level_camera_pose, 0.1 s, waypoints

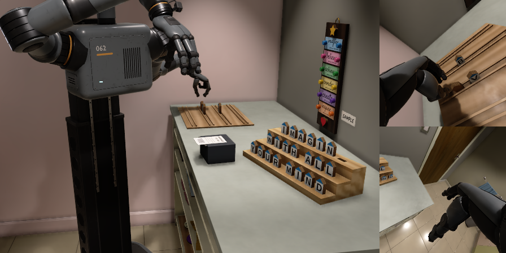R -26 160 1027, 0 100 0, 62 0 -78, 96, tips 17 -13 122, 29 106 123, 6 107 125, -18 107 121. L 62 479 2087, 1 100 0, -99 1 -15, 21, tips 17 -28 123, 25 -65 125, 6 -66 125, -13 -40 67. Base. Camera 1400, 0 30 95, 100 1 0
R494540507500600500562500422096t500500500i500500500m500500500r500500500 L516620772501600500401501485021t500500500i500500500m500500500r500500500 B500500500

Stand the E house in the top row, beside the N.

L516625769501600500401501485021t500499500i500501500m500501500r500500499
